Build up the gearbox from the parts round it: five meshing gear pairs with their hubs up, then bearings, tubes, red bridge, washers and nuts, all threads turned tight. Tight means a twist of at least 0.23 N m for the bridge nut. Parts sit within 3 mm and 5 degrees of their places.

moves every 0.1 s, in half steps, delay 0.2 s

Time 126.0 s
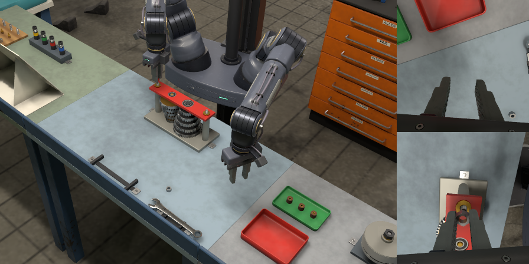C542 R471769613500600500551500586016e468663676 L538775497500600500409500458032e574697564

R500510502 L420542529498528500500
L418542529498528500500
L417542527500528500500
L419544527500528500500
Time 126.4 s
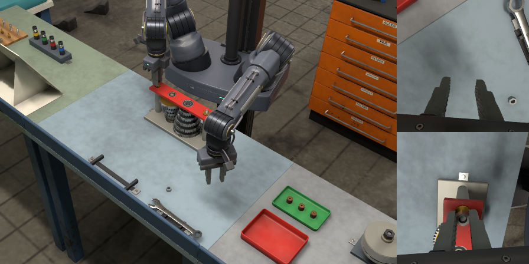C542 R471773614500600500551500586016e469663672 L520784503500600500403500477032e565702563

L418544529500526502500
L419540527500526502500
L423540527500526500500
L433534524498524500500
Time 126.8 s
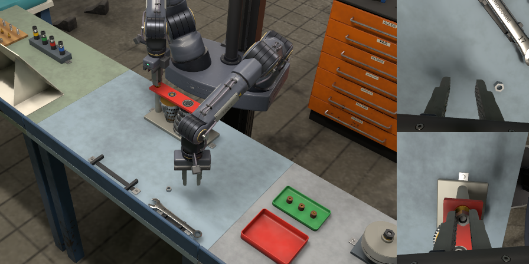C542 R471773614500600500551500586016e469663672 L502794508500600500400500498032e554709562

L449526519498518502500
L469516512500510502500
L484506505500506500500
L496500502
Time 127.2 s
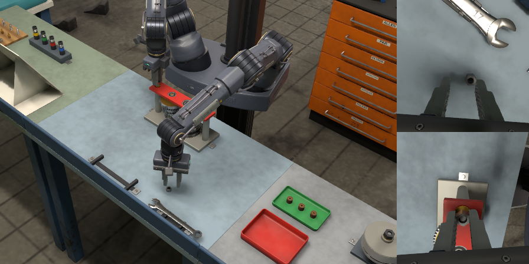C542 R471773614500600500551500586016e469663672 L488802513500600500401500515032e543717562

hold
hold
L502500502500492500500
L502500502500484500500
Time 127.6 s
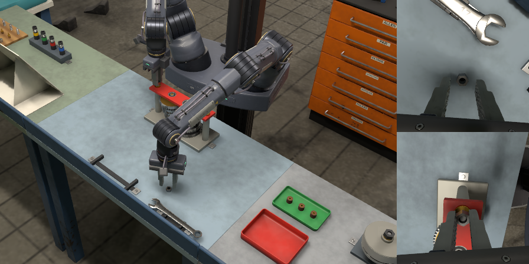C542 R471773614500600500551500586016e469663672 L485803514500600500402500518032e542719563

L502500504500476500500
L502500504500470500500
L500500504500466500500
L502500504500464500500
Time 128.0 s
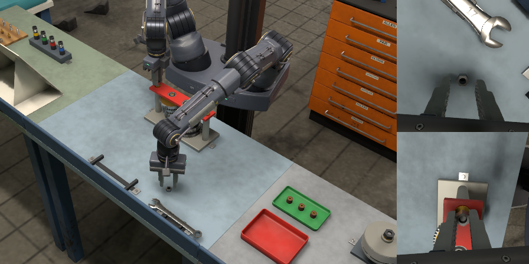C542 R471773614500600500551500586016e469663672 L486803514500600500400500507032e541719563

L502502504500464500500
L500502504500466502500
L500502506500464500500
L502502506500466500500
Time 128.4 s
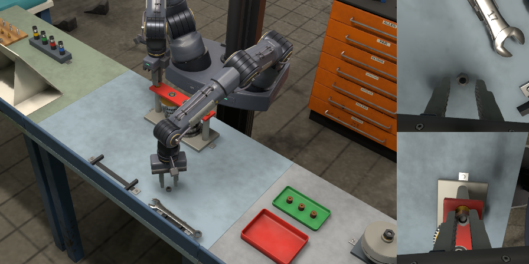C542 R471773614500600500551500586016e469663672 L486804514500600500402500480032e541718564

L502510506500474500500
L502518502500482500500
L502528502500490500500
L502530500
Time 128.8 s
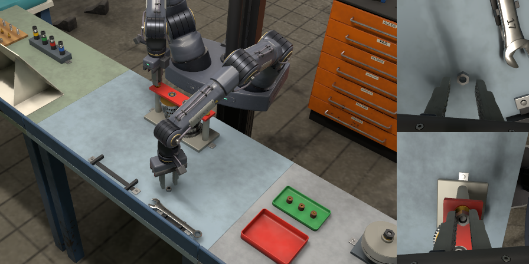C542 R471773614500600500551500586016e469663672 L486805515500600500410500457032e540718564

L502520502
hold
hold
L500496500500500500467
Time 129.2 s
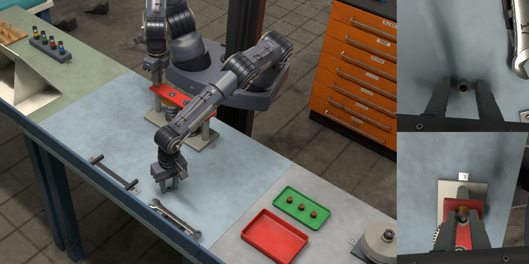C542 R471773614500600500551500586016e469663672 L486811515500600500412500453032e539721563

hold
hold
hold
hold
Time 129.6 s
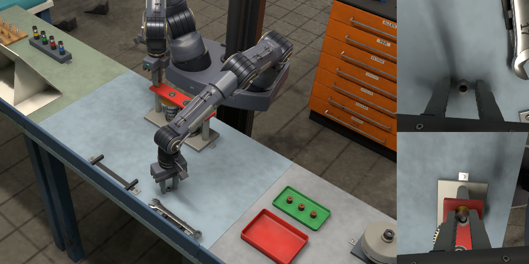C542 R471773614500600500551500586016e469663672 L486811515500600500412500453032e539721563

hold
L502496504
L502480506498502500500
L505460510498504500500
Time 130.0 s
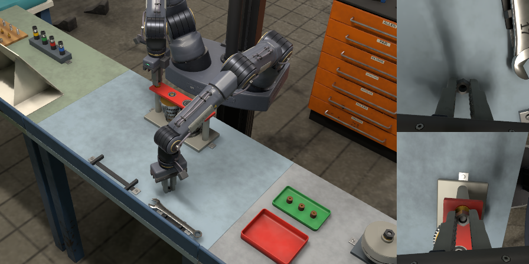C542 R471773614500600500551500586016e469663672 L486811515500600500412500453016e539721563

L516446531500514500500
L529440554502526500500
L536440568500532500500
L541446576500536500500
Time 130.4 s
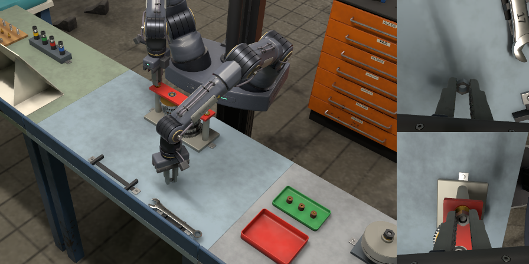C542 R471773614500600500551500586016e469663672 L488802520500600499408500460016e542713565

L541450578502538500500
L539448578502538500500
L539448578502538498500
L539450578500536498500e547442541
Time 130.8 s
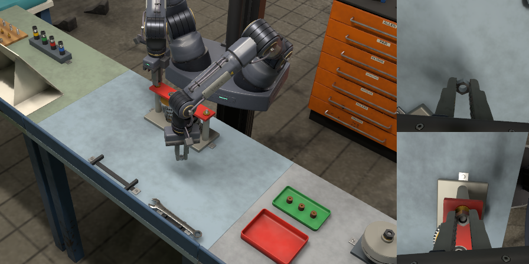C542 R471773614500600500551500586016e469663672 L497790536499600500401499486016e554695571

L539450576500536500500e547446543
L541448578502538500500
L541450576502536500500
L539450574502536500500
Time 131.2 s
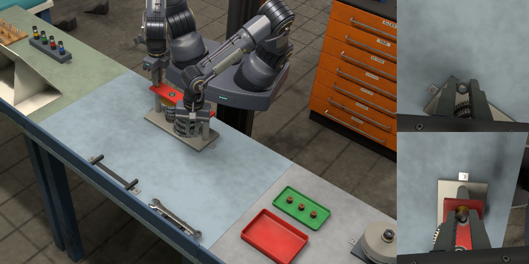C542 R471773614500600500551500586016e469663672 L505779553499600499401499515016e565681580

L539452574500536498500
L534458566500532498500
L525468551502524500500
L518478533502516500500
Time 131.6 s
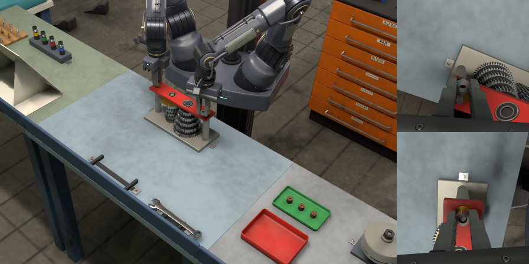C542 R471773614500600500551500586016e469663672 L514769569500600499409500541016e577672590

L509488517
hold
hold
L500498500500500500500
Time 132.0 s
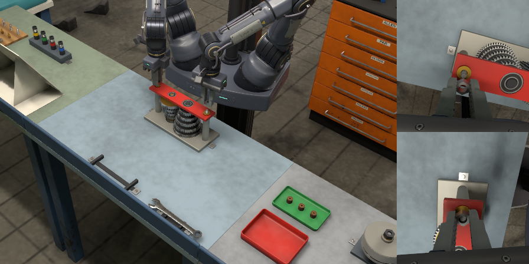C542 R471773614500600500551500586016e469663672 L517765575500600500414500550016e583670595

L500500500
L500514502
L498528502
L498532502500502500500
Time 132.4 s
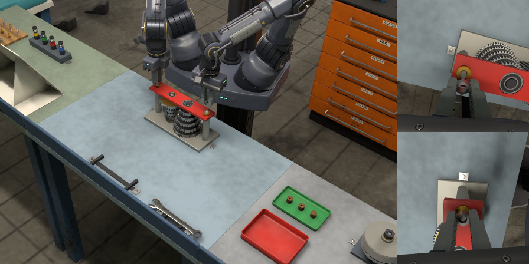C542 R471773614500600500551500586016e469663672 L517765575500600500414500550016e583670595

L500528502
L502522502
L502518502
L502510502
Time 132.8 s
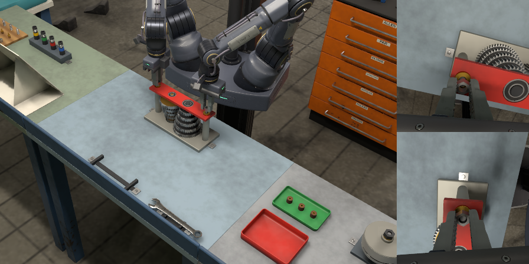C542 R471773614500600500551500586016e469663672 L516772575500600500414500551016e580671592

hold
hold
L500498502
hold
hold
hold
R500500502500500500510 L500500502500500500510
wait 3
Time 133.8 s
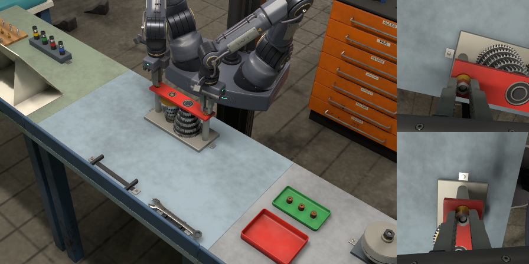C542 R471773614500600500551500586016e469663672 L516773575500600500414500551016e580672592

L502498502
hold
R502498502500482500500 L502498502500482500500
R502498502500440500500 L500502502500440500500
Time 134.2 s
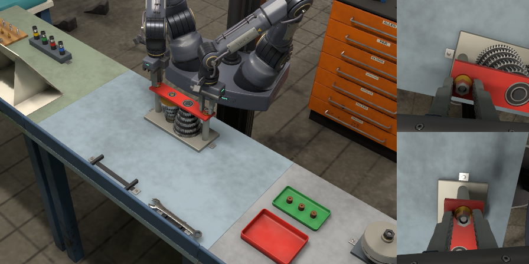C542 R471773614500600500551499586026e469663672 L516773575500600500414500551026e580672592

R500498500500404500500 L500502502498404500500
R500500502500392500500 L500500502498392500500
R502500502500390500500 L502498502500390500500
R502498502500388500500 L502498502500388500500
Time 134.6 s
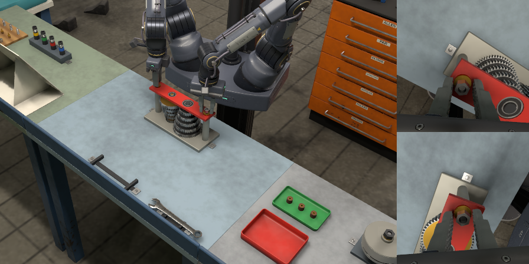C542 R471773614500600501512499599026e468663672 L516774575500600500401500513026e578671593

R500498502500390498500 L500498502500390500500
R500498502500390498500 L500498502500390500500
R500498502500388500500 L502498502500388500500
R502498502500390500500 L502498502500390500500
